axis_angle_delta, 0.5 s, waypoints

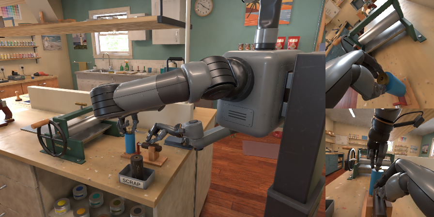R 458 155 103, 39 62 -68, 86 0 51, 0, tips 16 41 123, 24 50 125, 6 51 125, -13 41 62. L 559 201 137, -1 1 -100, -82 -58 0, 23, tips 14 -28 123, 25 -67 124, 6 -69 125, -13 -40 59. Base. Camera -234 692 529, 71 -64 -29, -67 -74 -1

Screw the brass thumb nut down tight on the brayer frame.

right position: 0.2 0.1 -1.0; rotation: -0.27 0.96 0.01 1.2; thumb: 0.2 0.6 -0.2; index: -0.1 -0.4 -0.1; middle: 0.0 -0.5 -0.2; ring: 0.0 0.0 -0.1
left position: 0.1 -0.1 -0.2; rotation: -0.01 0.01 -1.00 57.0; gripper: 0.0; thumb: 0.7 -3.9 -1.5; index: -0.2 2.2 -0.7; middle: 0.0 2.4 -0.9; ring: 0.0 -0.2 -0.3
base: 0.0 0.0 0.0
